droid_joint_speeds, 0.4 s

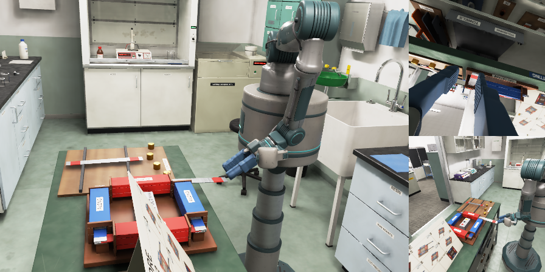R joints -96 67 134 61 -63 23, 186 373 953, 75 32 -58, -38 92 1, 37. Torso joints 415. Base. Camera 172 1477 1492, 9 -93 -35, -99 -12 6

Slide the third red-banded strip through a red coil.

[0.01, 0.06, -0.04, 0.00, -0.03, 0.01, 1.00, 0.000, 0.000, 0.000, 0.000]
